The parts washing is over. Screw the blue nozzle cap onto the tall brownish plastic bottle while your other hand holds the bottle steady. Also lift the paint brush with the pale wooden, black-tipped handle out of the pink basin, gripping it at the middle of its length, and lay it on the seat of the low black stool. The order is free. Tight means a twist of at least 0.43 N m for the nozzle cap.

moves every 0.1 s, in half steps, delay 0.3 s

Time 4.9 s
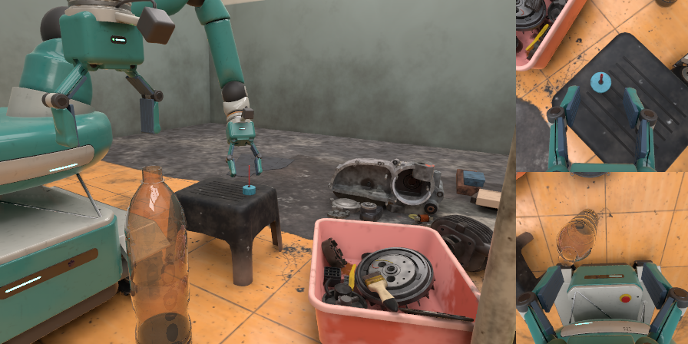C516 R455517355500600500444500417096e396419349 L491562473515582444404500473054e460448501

hold
hold
L500496500500500500476
hold
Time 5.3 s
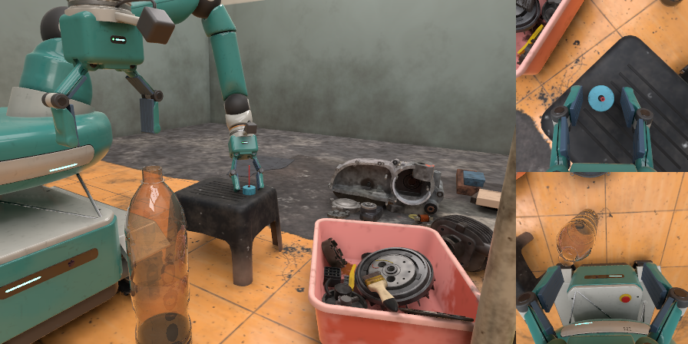C516 R455517355500600500444500417096e396419349 L492568469515582444404499473050e462451500

L500498500
hold
hold
hold
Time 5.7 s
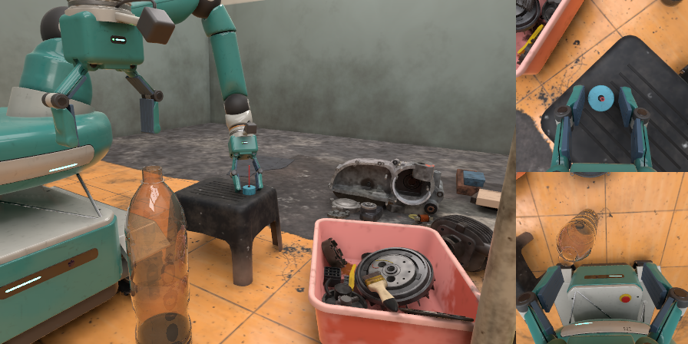C516 R455517355500600500444500417096e396419349 L492568469515582444404499473033e462451500

hold
L500498500502500499493
L500498500502500499504
L500498500500500500500
hold
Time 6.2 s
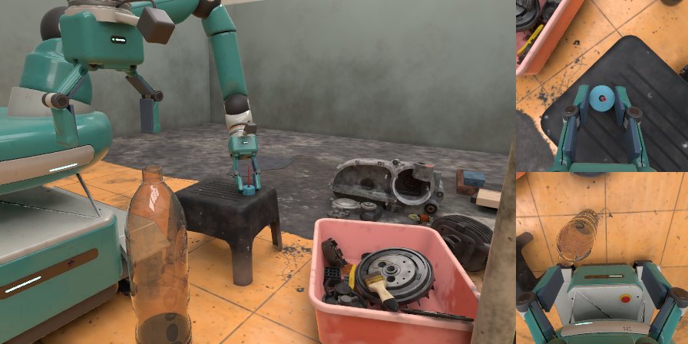C516 R455517355500600500444500417096e396419349 L492568469515582445404500473032e462451500

hold
hold
R491486495500494500460 L498474496
R484472487500488500500 L498448490500502500500
R475456480500480500500 L494424474498510501500
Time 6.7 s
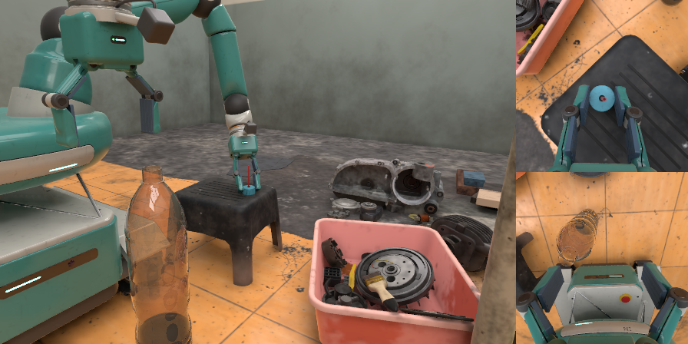C516 R455517355500600500444500417096e396419349 L492568469515582445404500473032e462451500

R471450477500474500500 L486416456494518502500
R471452475500472500500 L480420435492526501500
R476458477500472500500 L476432419488534503500
R482468483500472500500 L474442414489536505500
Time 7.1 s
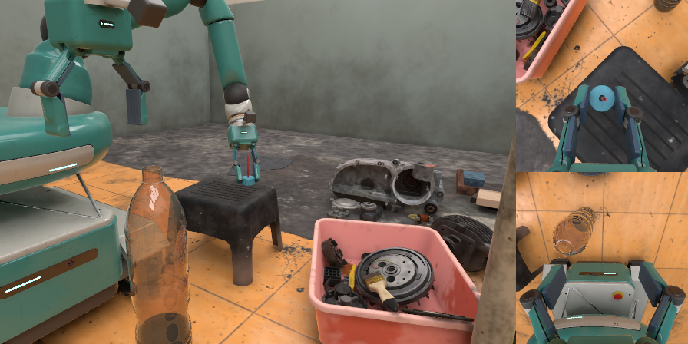C516 R452511352500600500453500411079e389414347 L492556465512582443403499477032e459439496

R487478490500468500500 L472444414489536505500
R494488496500458500500 L474446414488538503500
R497494499498444501500 L474446414486538503500
R500498500498422501500 L474446414486536503500
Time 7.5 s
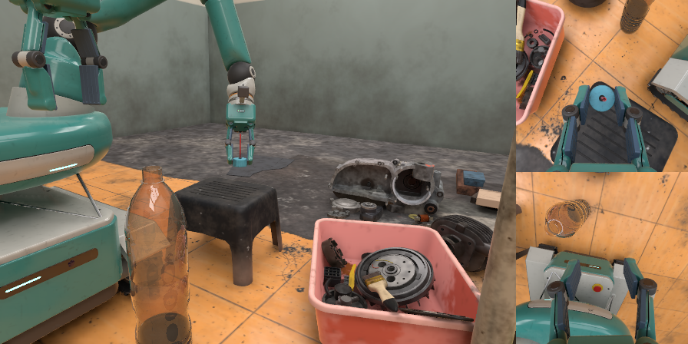C516 R447503348500600500473500404056e383411345 L486542448496578437400496501032e458431487

R501498502500404500500 L473448412488536503500
R500498500500394500500 L472450410488536503500
R500498500500392500500 L471450408489536505500
R500498500500392500500 L470452404489536505500
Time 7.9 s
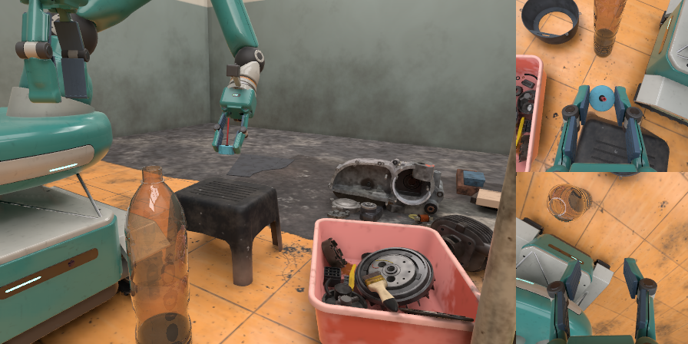C516 R446502348500600500522500402056e383410346 L481531430477572434404495529032e459427477

R500498500500392500500 L471458402488534503500
R498496501500392500500 L470466400488530503500
R498496501500392500500 L469474398491528504500
R500498500500392500500 L469486398493524503500
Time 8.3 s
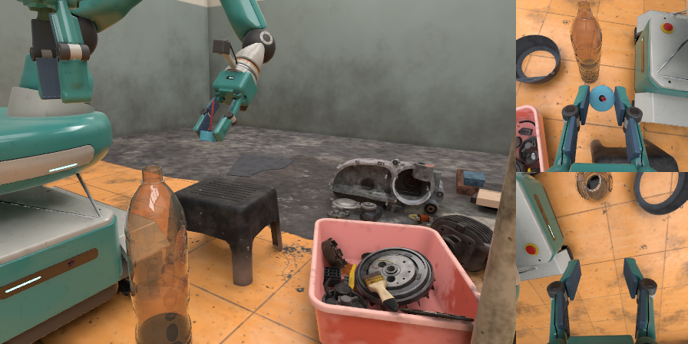C516 R446502348500600500585500447056e383410346 L474521409457566438416496554032e461425465

R500498500500392500500 L471500402494518500500
R500498500500392500500 L474510414494512500500
R500496500500392500500 L478514425496508502500
R500498500500392500500 L484514446498504501500
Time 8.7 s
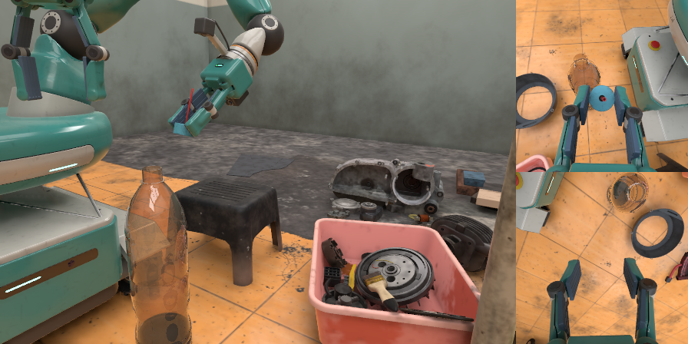C516 R446502348500600500597500524056e383410346 L468517387444562445429498570032e464428449

R500498500500396500500 L490512465
R499498503500412500500 L497506482
R498498501500434500500 L500502494
R500496500500462500500
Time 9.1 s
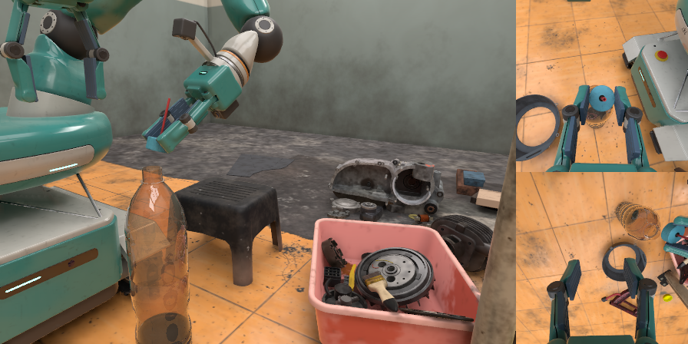C516 R446502348500600500551500586056e383411346 L464520373440560447433499575032e466433440

R500496500
hold
hold
hold
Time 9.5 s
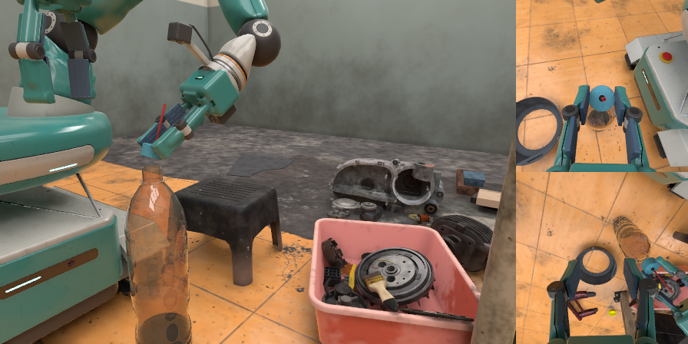C516 R447502348500600500512500599056e383411346 L463521371441560447433499574032e466433439

hold
R500496500
hold
R498496501
R498496501
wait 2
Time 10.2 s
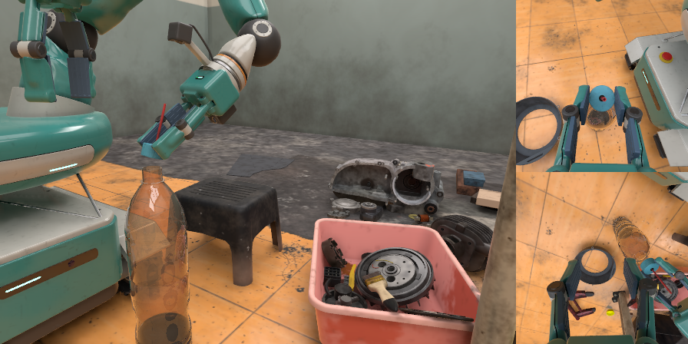C516 R446502348500600500512500599056e383410346 L464521372441560447433499574032e466433439

L500500500
L501504502
L503508501
L504508500
L502508499
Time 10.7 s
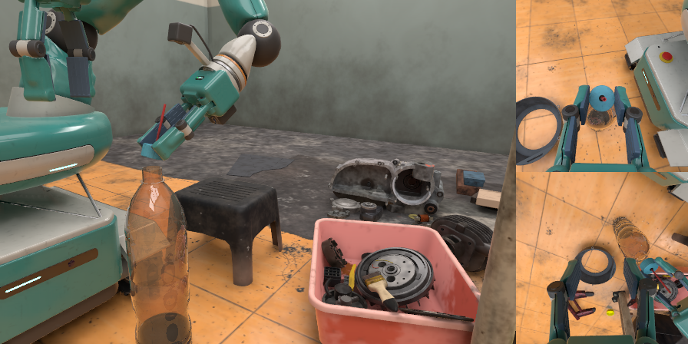C516 R446502348500600500512500599056e383410346 L464522372441560447433499574032e466434439

L500506500
L497502499
L494500496
L491498493
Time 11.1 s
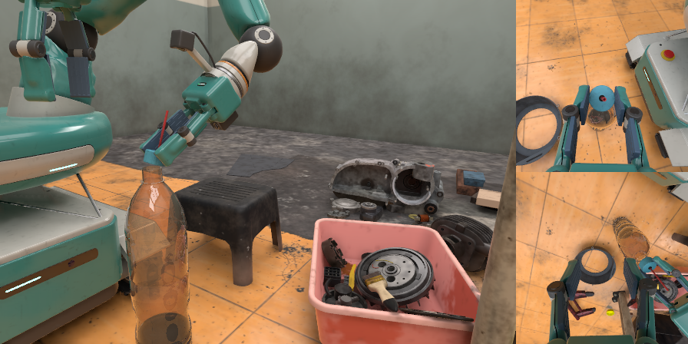C516 R446502348500600500512500599056e383410346 L464524372441560447433499574032e467435439

L493498492
L493498494499500498500
L496500495502500495500
L497500497509500490500
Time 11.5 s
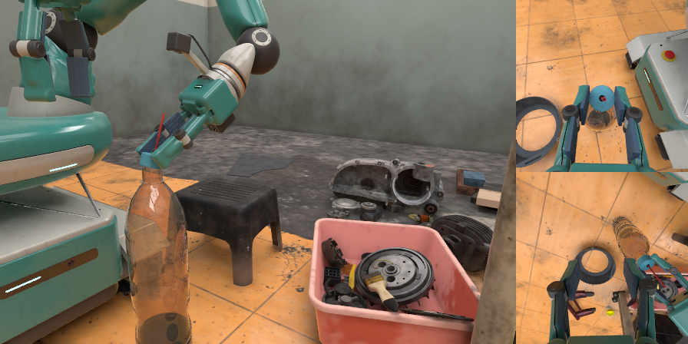C516 R446502348500600500512500599056e383410346 L463524370441560447433499574032e467435438

L497502499515500483500
L497504499518500480500
L497502499521500476500
L498504501520500479500
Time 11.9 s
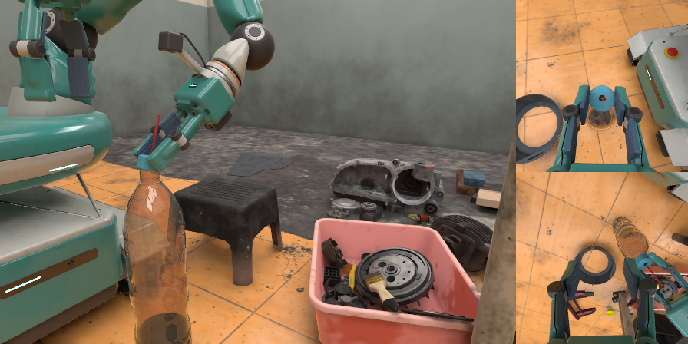C516 R446502348500600500512500599056e383410346 L462525370445567450433500574032e465432437

L501504502513500484500
L503504501507500491500
hold
L500502500
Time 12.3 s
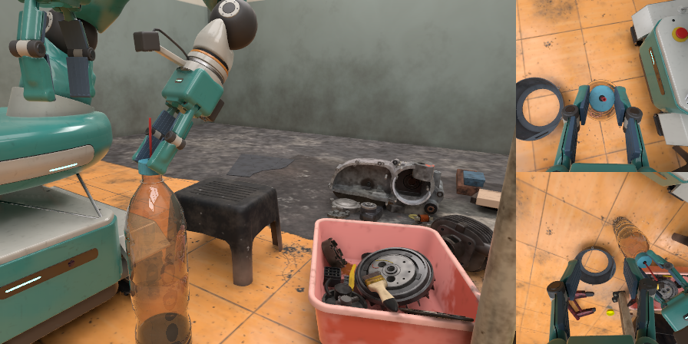C516 R446502348500600500512500599056e383410346 L462526370456580460433500574032e460427434

hold
hold
L500498500500500500500
hold
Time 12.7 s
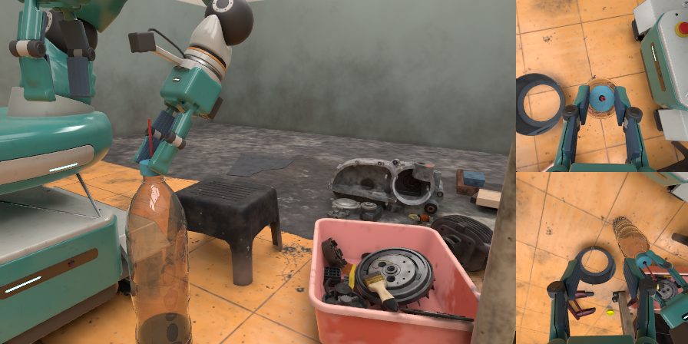C516 R446502348500600500512500599056e383410346 L462526369457582461433500574032e460427434

hold
hold
L501498502500500500516
hold
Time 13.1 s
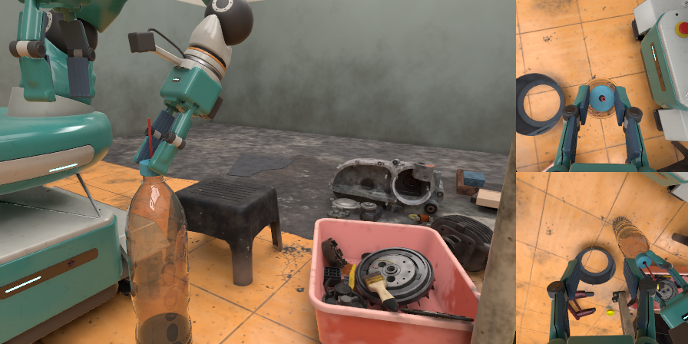C516 R446502348500600500512500599056e383410346 L462526369457582461433500574032e460427434

L500498500
hold
hold
hold
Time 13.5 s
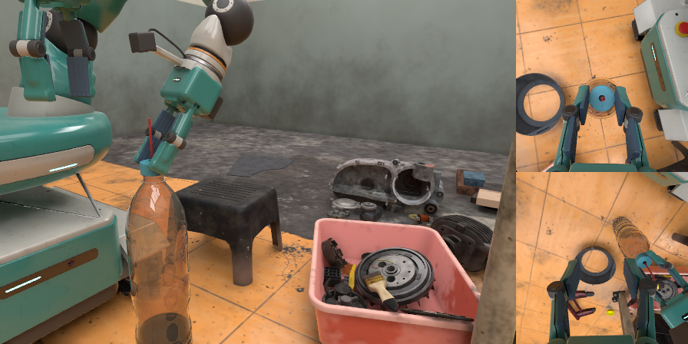C516 R446502348500600500512500599056e383410346 L462526370457581461433500574040e460427434

L501502502498500501540
L502512504495500504540
L502524506493500509540
L505534507490500513532
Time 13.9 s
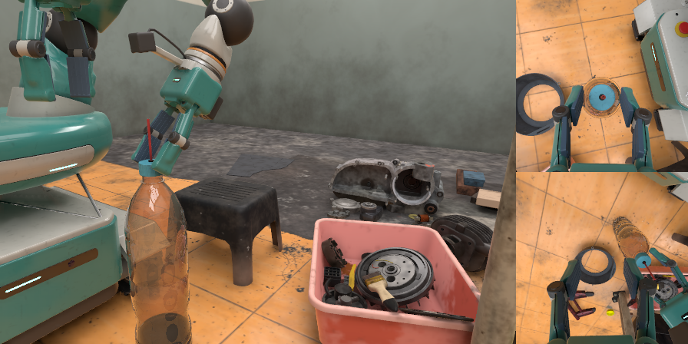C516 R446502348500600500512500599056e383410346 L462527370457581461433500574053e460427434

R502498504 L507540506487500516500
R509502511500498500500 L506548504483500518500
R516504524500494500500 L502554504482500518500
R522506532500492500500 L499558503482500518500
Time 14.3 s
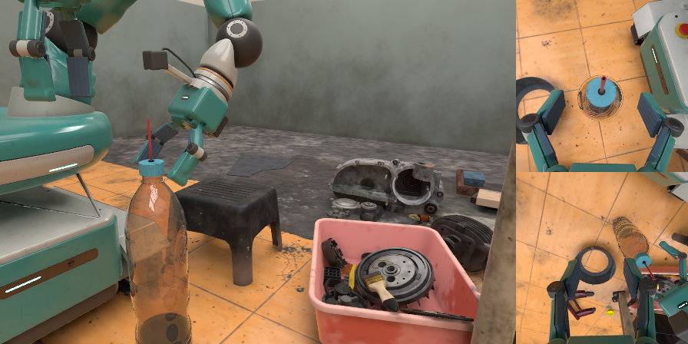C516 R446502348500600500512500599056e383410346 L463534371450574455433499574096e466435434

R528508538500492500500 L497556499485500517500
R534512547502492499500 L495554493486500514500
R535512548502490499500 L493550492487500512500
R531510545499490498500 L490544491491500510500
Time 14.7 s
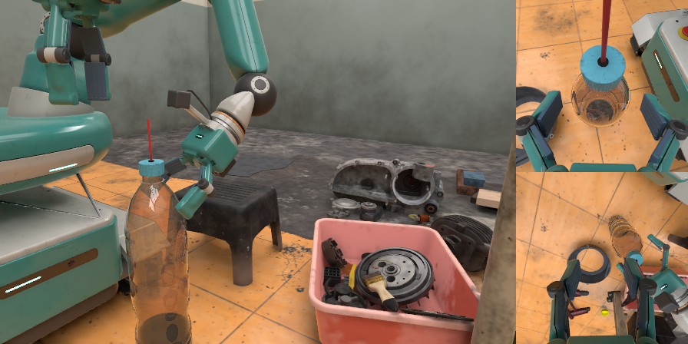C516 R451504354499600500507500600056e388412349 L463546371441560447433500574096e474452434

R529508540499492498500 L488534492494500507500
R524506533500492500500 L491524493495498504500
R519506527500494500500 L494516496497498503478
R512504519500496500500
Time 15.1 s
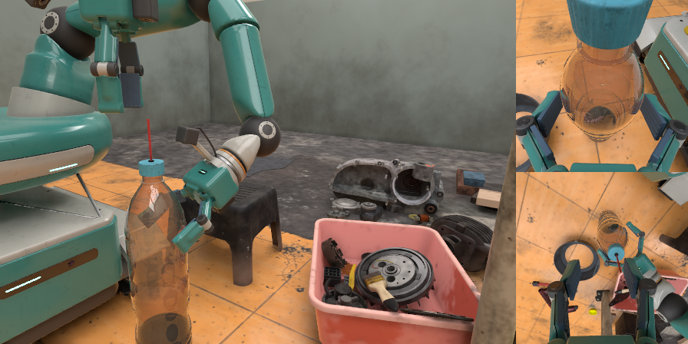C516 R458507364500600500501500600056e395416355 L461556369436552443433500575096e476465433

R508500514 L500500500
hold
R501498502 L500498500
hold
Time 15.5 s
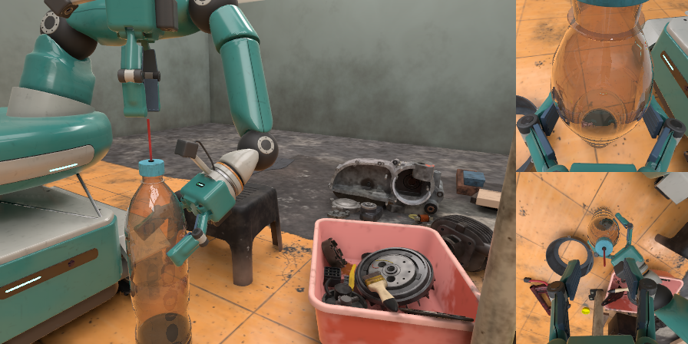C516 R461508369499600500497500600056e398418358 L461559368436550442433500574084e477468432

hold
hold
L500498500500500500495
hold
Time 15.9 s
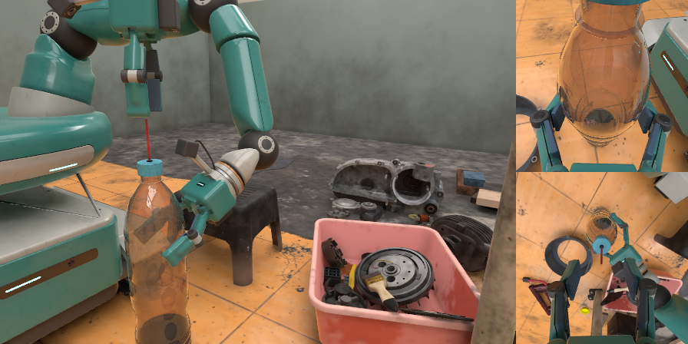C516 R461508369500600500497500600056e398418358 L461559368436550442433500574078e477468432

hold
R498514501500498500496
R498534501500496500500
R498550501500494500500
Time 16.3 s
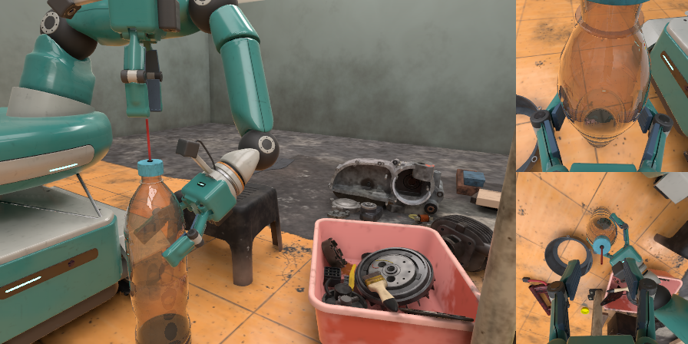C516 R461508369500600500497500600056e398418358 L461559368436550442433500574078e477468432

R500556500
R498558501
R498550501499498498489
R500536500
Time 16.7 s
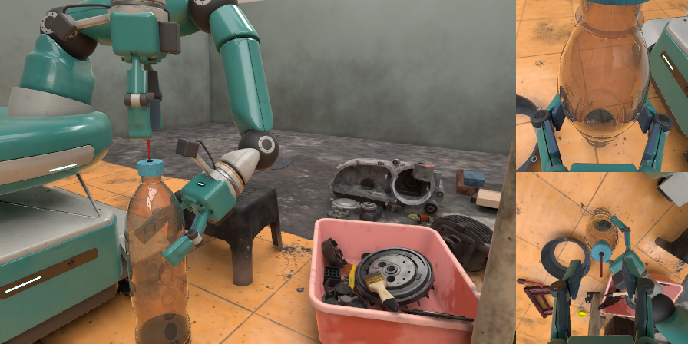C516 R461518369499600500494500600052e402422357 L461559369436550442433500574078e477468432

R500524500500500500476
R500512500502502499500
R500502500502508499500
R498500501500530500500 L497498499
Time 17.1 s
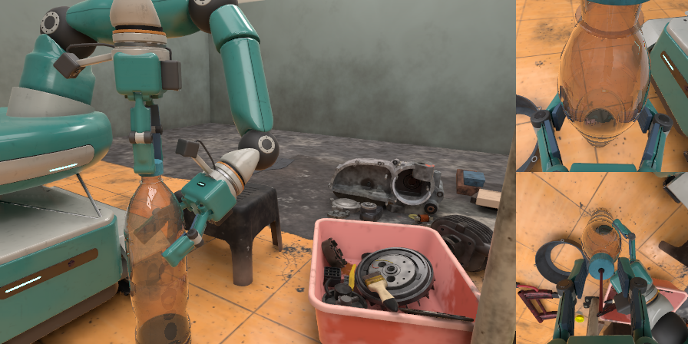C516 R461527369500600500493500600036e405426357 L461559369436550442433500574078e477468432

R498500501500556500500
R498500501500582500500
R500500500500602500500
R500500500500612500500
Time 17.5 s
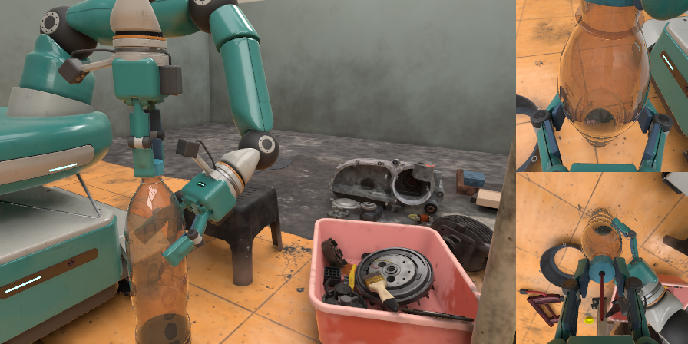C516 R461527369500600500515500599032e405426357 L461559369436550442433500574078e477468432

R500500500500614500500
R500500500500614500500
R500502500500614500500
R498502501500614500500
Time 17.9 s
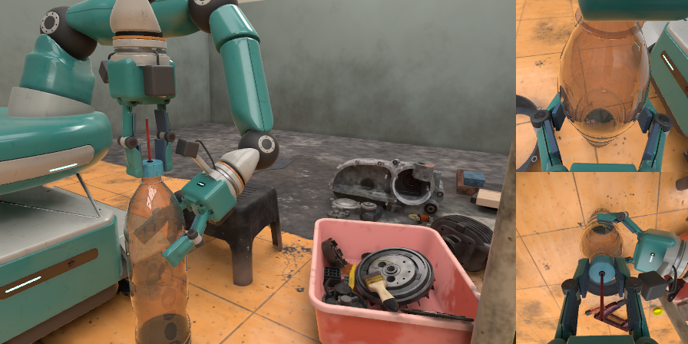C516 R461528369500600500580500560032e405426357 L461559368436550442433500574078e477468432

R498502501500614500500
R498502501500614500500
R500502500501614502500
R499502498501612502500
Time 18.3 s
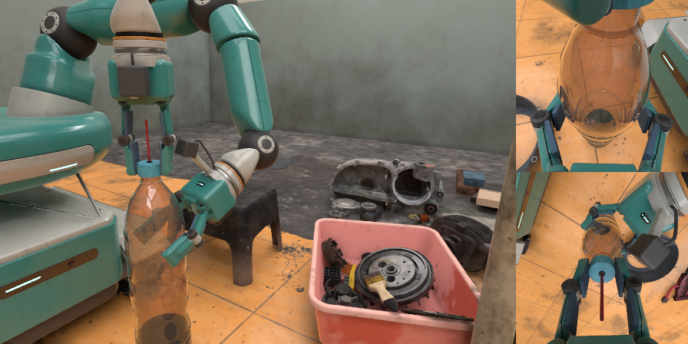C516 R461528369500600500598500481032e405426357 L461559368436550442433500574078e477468432

R497502499500612500500
R496502502500614500500
R498502501501614502500
R498502501501614502500
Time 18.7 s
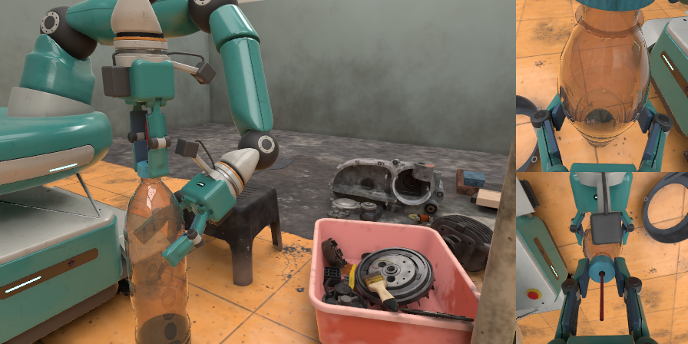C516 R461528369501600500553500415032e405426356 L461559368436550442433500574078e477468432

R498502501501614502500
R496502502501614502500
R496502502501614502500
R496502502499614503500
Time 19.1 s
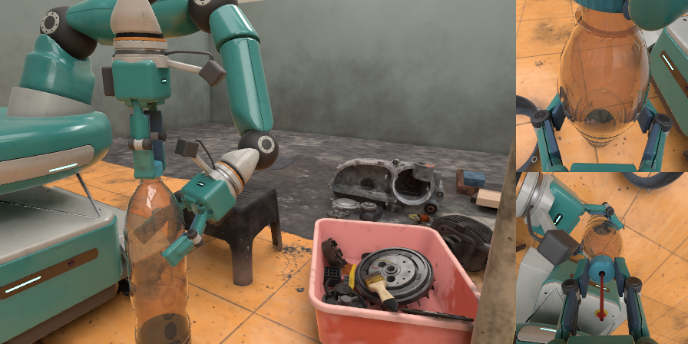C516 R462528369501600500473501404032e405426356 L461559369436550442433500574078e477468432

R496502502501614502500
R496502502501614502500
R496502502501614502500
R499502503501612502500 L499500498500500500500
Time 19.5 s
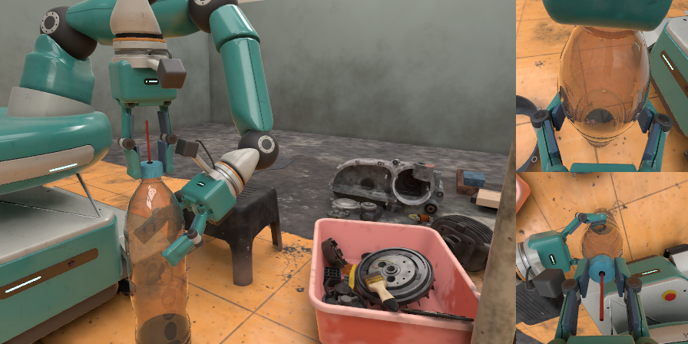C516 R461528369501600500411501455032e405426356 L461559369436550442433500574078e477468433

R499502503501612502500
R499502503501614502500
R497502503501610502500
R499502503501588502500
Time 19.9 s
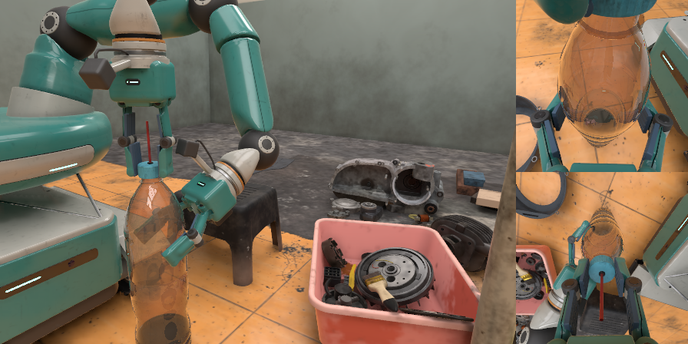C516 R461528369501600500406501535032e405426357 L461559369435550442433500574078e477468432

R498502501501562502510
R498502501501536502500
R498500501501518502500
hold
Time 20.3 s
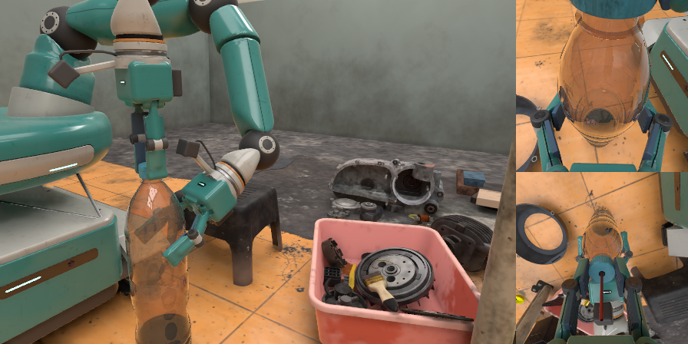C516 R461528369500600499446501584033e405426357 L461559369435550442433500574078e477468432

hold
hold
hold
hold
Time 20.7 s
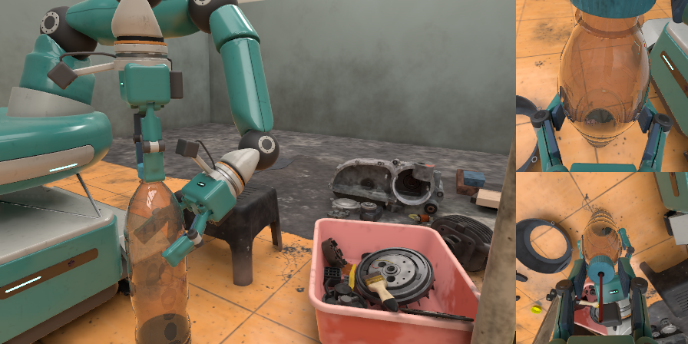C516 R461529369500600500453500588042e406427357 L461559368436550442433500574078e477468432

R500498500500468500500
R500498500500434500500
R498498501502414499500
R498498501502404499500
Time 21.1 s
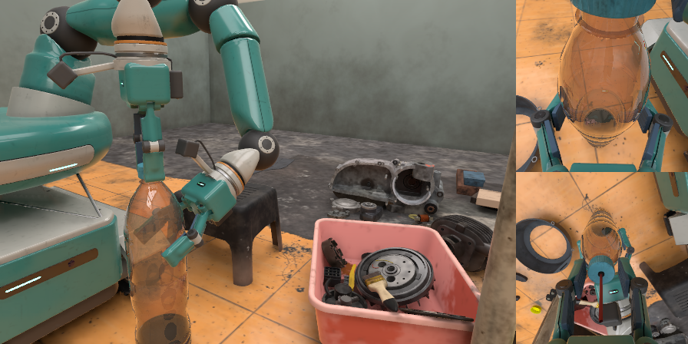C516 R461529369499600500445500584042e406427357 L461559368436550442433500574078e477468432

R500496500500398500500
R500496500500396500500
R500498500500398500500
R500498500500398500500
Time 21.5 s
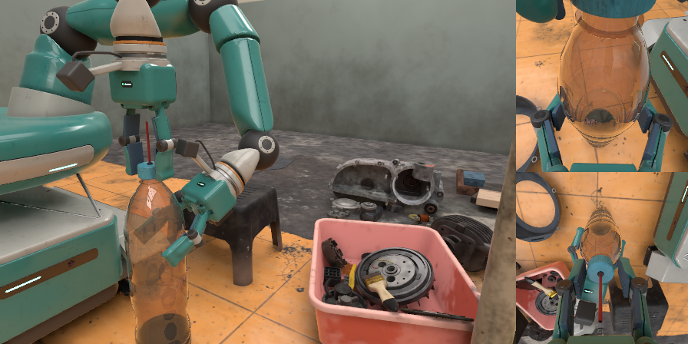C516 R461529369500600500405500530042e405427357 L461559368436550442433500574078e477468432

R501498502500398500500
R500498500500398500500
R498498501500396500500
R498498501500396500500
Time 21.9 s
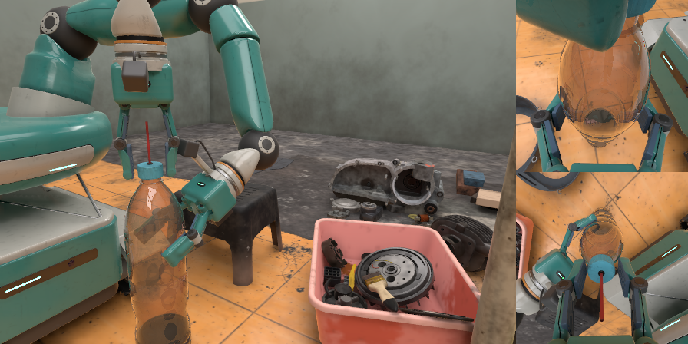C516 R461529369500600500410500456042e406427357 L461559368436550442433500574078e477468432

R500498500500398500500
R500498500500398500500
R500498500500398500500
R500496500500398500500
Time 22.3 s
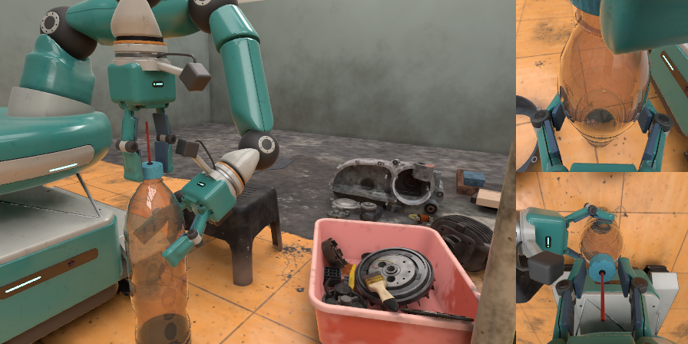C516 R461529369500600500465500406042e405427357 L461559368436550442433500574078e477468432

R500496500500398500500
R500498500500398500500
R500498500500408500500
R500498500500422500481
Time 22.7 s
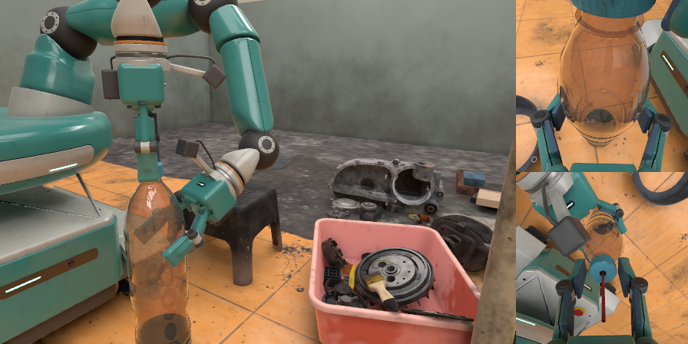C516 R461529369500600500539500408042e405427357 L461559368436550442433500574078e477468432

R500498500500456500500
R498498501500492500500
R498498501500528500500
R498498501500558500500
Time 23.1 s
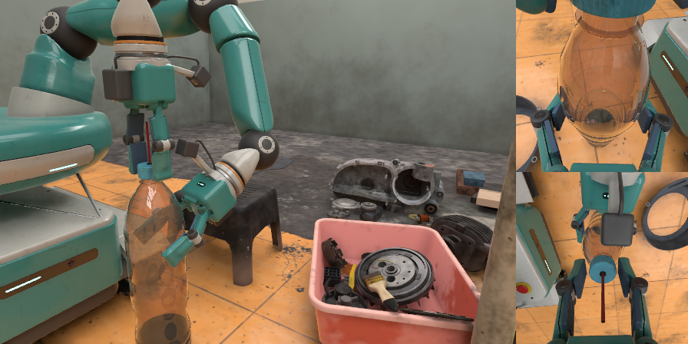C516 R461529369500600500581500441038e406427357 L461559368436550442433500574078e477468432

R500498500500582500500
R500498500500598500500
R498498501500606500500
R498498501500606500500
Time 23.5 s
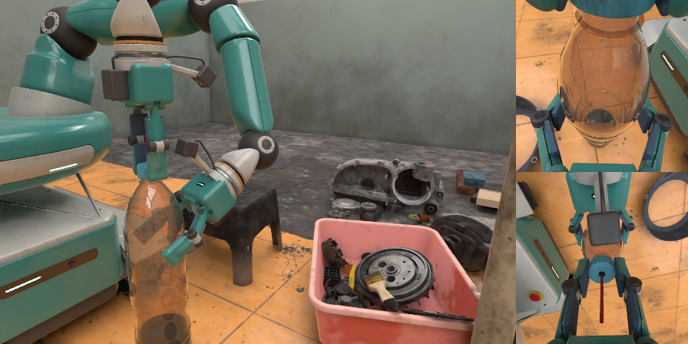C516 R461529369500600500554500416031e405427357 L461559369435550442433500574078e477468432

R498498501500606500500
R500498500500606500500
R500498500500606500500
R500498500500608500500
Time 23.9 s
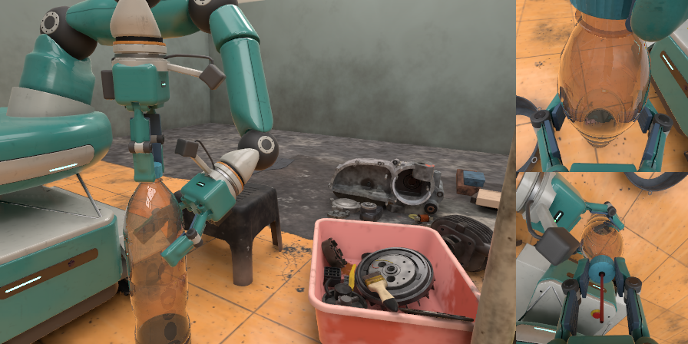C516 R461529369500600500479500402031e405427356 L461559369435550442433500574078e477468432

R498498501498608501500
R498498501498606501500
R498498501499606503500
R500498500499606503500
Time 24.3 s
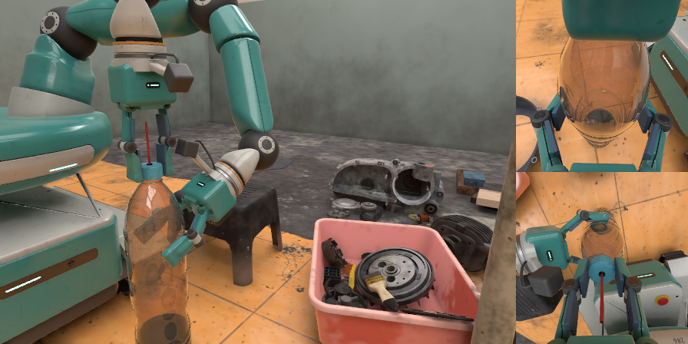C516 R461529369500600500416501446031e405427356 L461559369435549442433500574078e477468432

R498498501499608503500
R498498501499606503500
R498498501499596503500
R498498501501584502500
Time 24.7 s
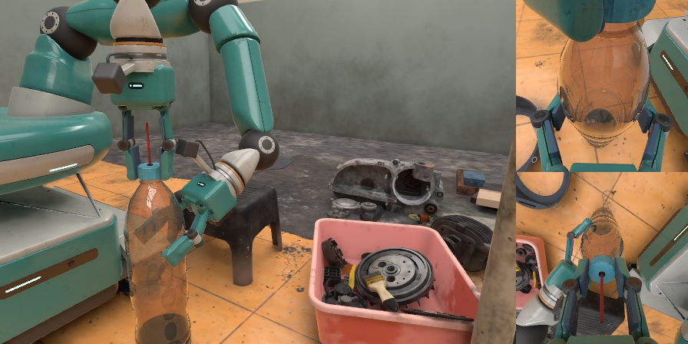C516 R461529369501600500402501522031e405427356 L461559369435549442433500574078e477468432

R498498501501570502500
R498498501501556502500
R499498503501544502500
R500498500501532502500
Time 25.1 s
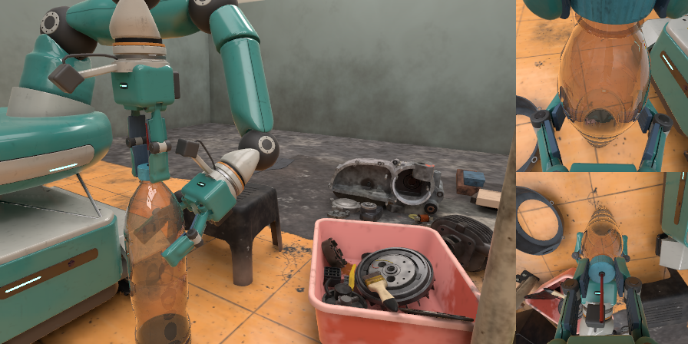C516 R461529369501600500433501575031e405427356 L461559369435550442433500575078e477468432

R500498500501520502500
hold
hold
R500498500500504500510
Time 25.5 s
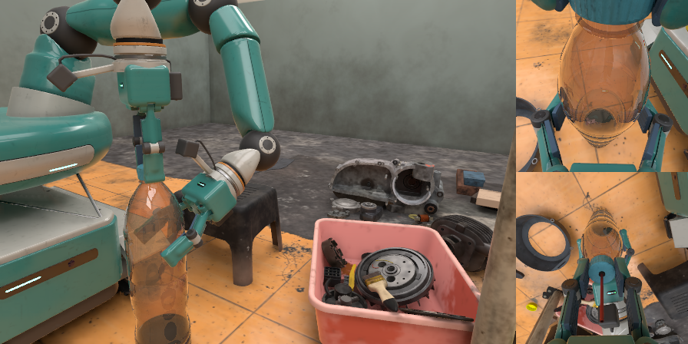C516 R461529369500600500451500587032e406427357 L461559369434550443434500576078e477468432

hold
hold
hold
R500498500500496500500
